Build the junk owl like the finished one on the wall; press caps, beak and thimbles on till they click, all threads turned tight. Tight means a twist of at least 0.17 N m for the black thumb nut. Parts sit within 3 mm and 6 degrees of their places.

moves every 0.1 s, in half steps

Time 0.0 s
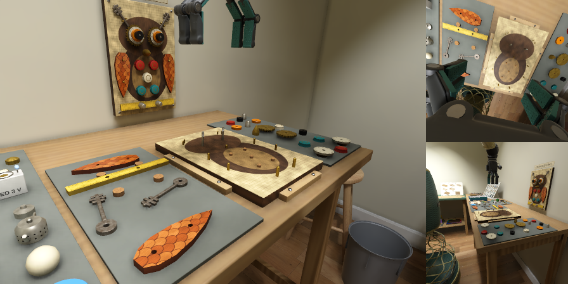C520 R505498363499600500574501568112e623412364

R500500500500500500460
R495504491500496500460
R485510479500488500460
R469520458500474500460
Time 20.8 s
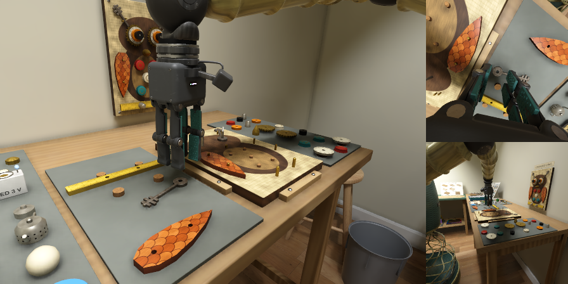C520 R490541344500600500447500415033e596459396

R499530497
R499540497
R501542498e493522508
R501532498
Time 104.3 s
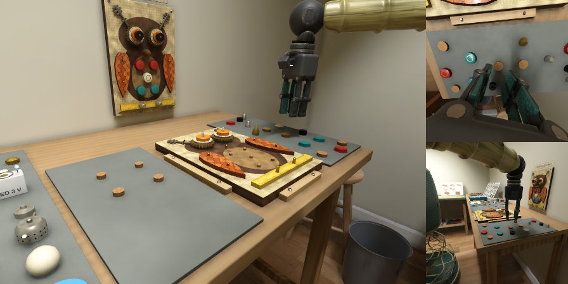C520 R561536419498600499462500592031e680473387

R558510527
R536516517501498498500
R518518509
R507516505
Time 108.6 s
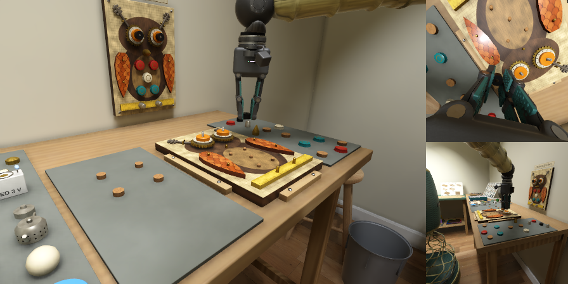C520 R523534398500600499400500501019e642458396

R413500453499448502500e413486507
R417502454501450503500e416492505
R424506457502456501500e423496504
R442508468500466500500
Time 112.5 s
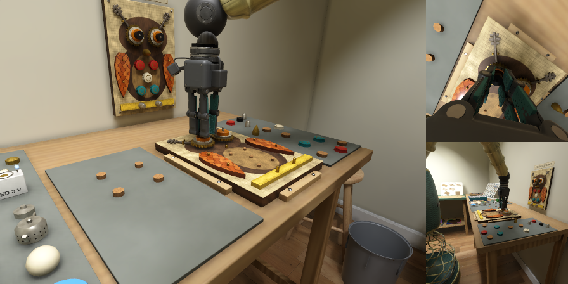C520 R498541384499600499559501581018e608432383

R499500502500602500500e476456463
R499500502501602498500e473456459
R499500502501602498500
R499500502500602500500e466452450
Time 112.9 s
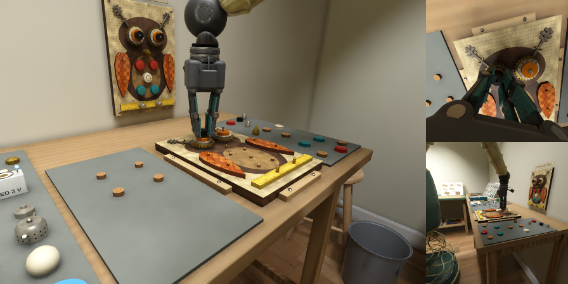C520 R498541384499600499599501517018e602423374

R499500502501602498500e463454447
R499498502501602498500
R499498502501602498500e457456440
R499498502501602498500
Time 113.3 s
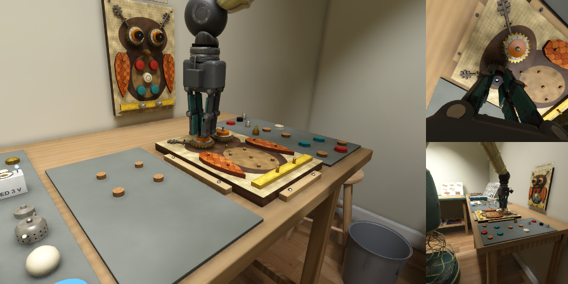C520 R498542384499600499582500443018e594413362

R501498503501594498500e453462438
R501498503503558499500
R499498502503522499500
hold
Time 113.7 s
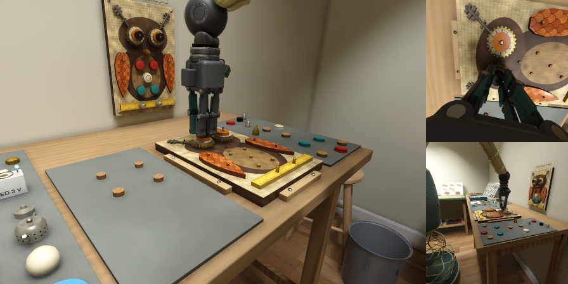C520 R498542384499600499556500417018e587408353

hold
R499498502501452498510e524516531
R499496502500406500500
R501498503500390500500e551542567
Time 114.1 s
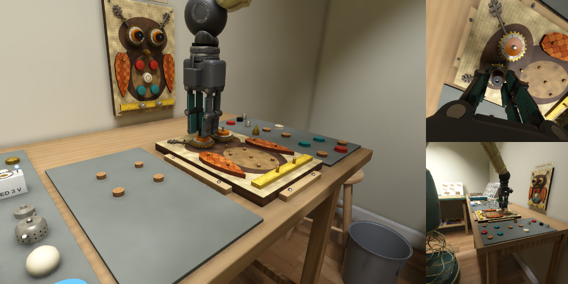C520 R498541384499600499586500450029e592412360

R500500500502390501500
R499500497502390501500e543548560
R499500497500390500500
R500502500500392500500e534554554
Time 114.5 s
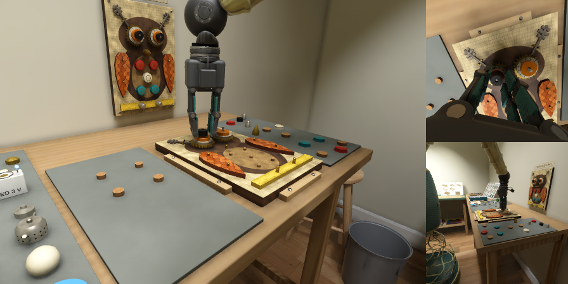C520 R498541384499600499595501530029e602422373

R498500499500392500500
R500500500500392500500e527552547
R500500500500390500500
R500502500500390500500e521550539
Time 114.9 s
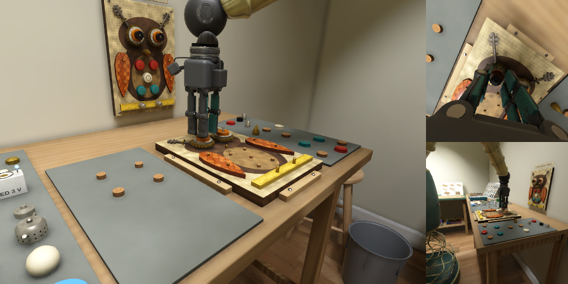C520 R498541384499600499542501591029e608433383

R499500497500390500500
R499500497500392500500e517546533
R499500497500392500500
R500502500500394500500e513542527
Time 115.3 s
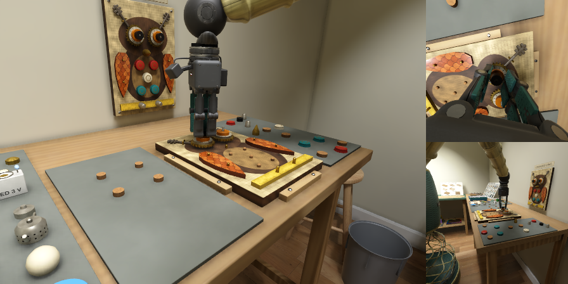C520 R498541384499600499462500593029e612442390

R500500500500394500500
R498500499500394500500e509538521
R499500497500396500500
R501502498500398500500e508536518
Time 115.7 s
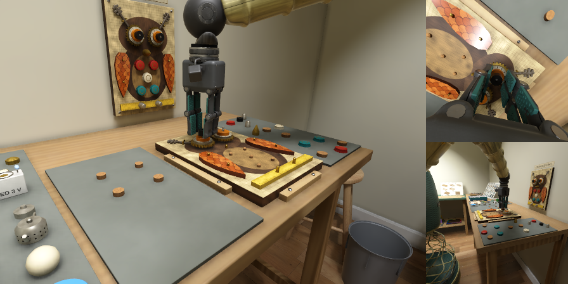C520 R498541384500600499412500547029e614450394

R500500500500396500500
R500500500500396500500e507532516
R499498497500396500500
R499500497500396500500e506530513
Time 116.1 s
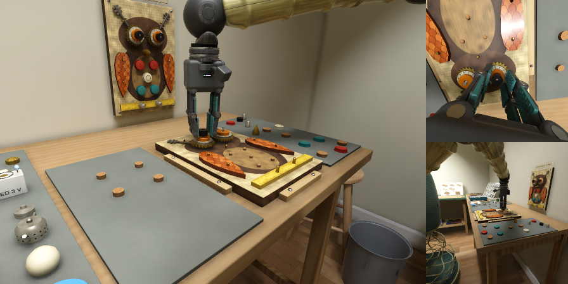C520 R498541384500600500408499461029e615457397

R498500499500396500500
R500502500500424500471
R500500500500476500500e502510505
R501500498500530500500
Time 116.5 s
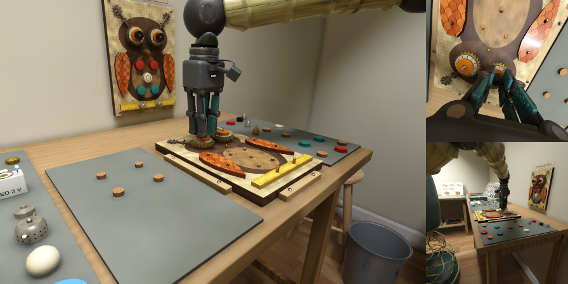C520 R498541384500600500429499430019e616461399

R498500499500574500500
R498500499500596500500e494476489
R498500499500604500500
R500498500500606500500e497470486
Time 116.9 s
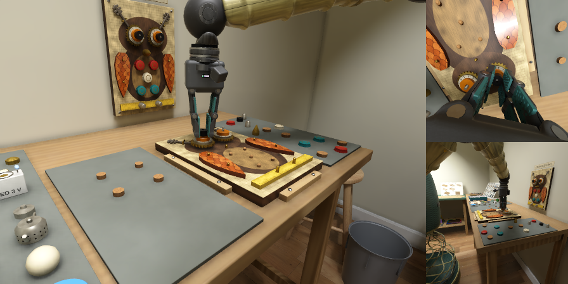C520 R498541384499600499400499493018e615456397

R500498500500606500500e494472487
R500498500500604500500
R498498499500604500500e491468484
R498498499500604500500
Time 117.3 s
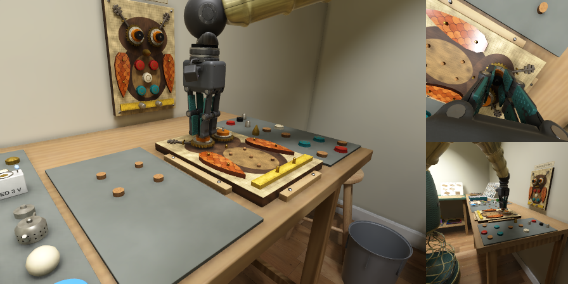C520 R498541384499600499425500566018e614450394

R499498502500606500500e489464478
R499498502500608500500e487464478
R499498502500610500500
R499498502500608500500e483458472
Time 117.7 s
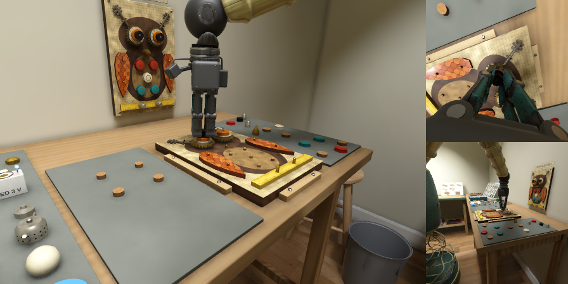C520 R498541384499600499496501600018e611441389

R499498502501608498500e483460472
R499498502500610500500
R499498502500610500500e477454465
R499498502500608500500
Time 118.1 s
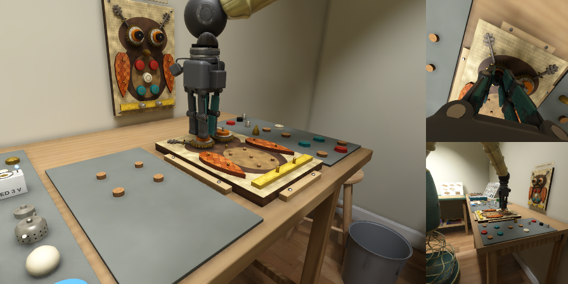C520 R498542384499600499571501570018e607432382

R499498502500608500500e474452457
R499498502500610500500
R499498502500610500500e466450450
R499496502501608498500
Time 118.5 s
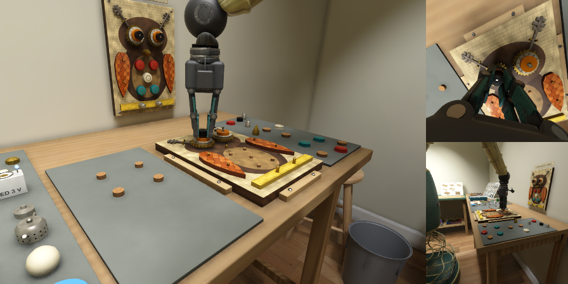C520 R498542384499600499600501506018e601421372

R499496502500608500500e461452441
R499496502500610500500e460456439
R499496502501610498500
R499496502501608498500e448458430
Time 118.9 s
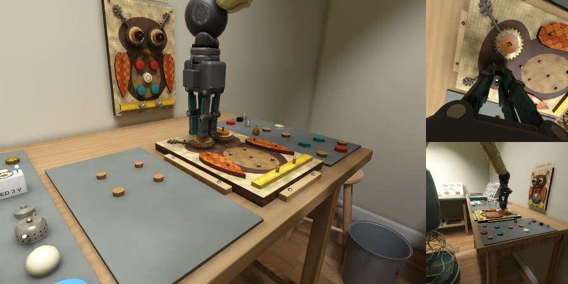C520 R498542384499600499572500431018e591411359

R499496502501608498500
R499494502501598498500e449468434
R499494502501560498500
hold
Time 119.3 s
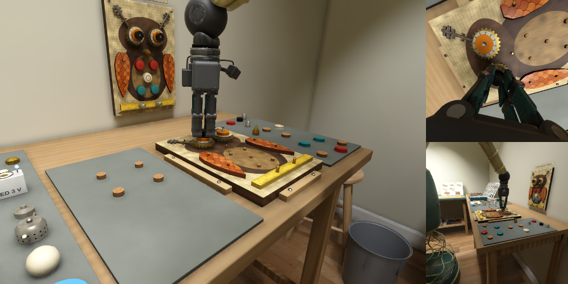C520 R498542384499600499513499401018e582405347

hold
R499494502500492500510
R499496502500454500500
R500498500501412498500e543526554
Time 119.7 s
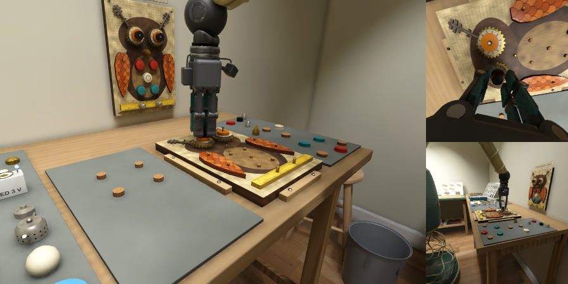C520 R498541384499600499527499404028e584406349

R500502500501394498500
R500502500500390500500e554540571
R499500497500392500500
R500502500500392500500e547546566
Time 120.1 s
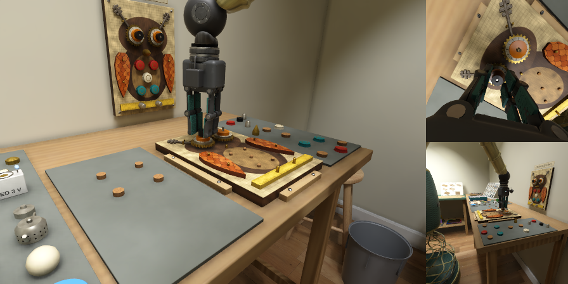C520 R498541384500600500593500463028e595414363

R500500500500392500500
R500500500500392500500e541552559
R499500497500392500500
R500502500500392500500e532552549
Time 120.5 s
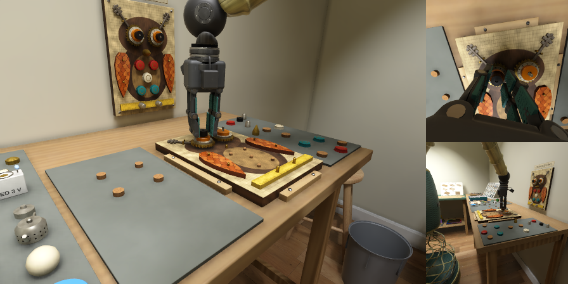C520 R498541384499600500590501543028e603425376

R500500500500392500500
R501500498498392499500e524550542
R499500497498392499500
R498502499500392500500e518548535
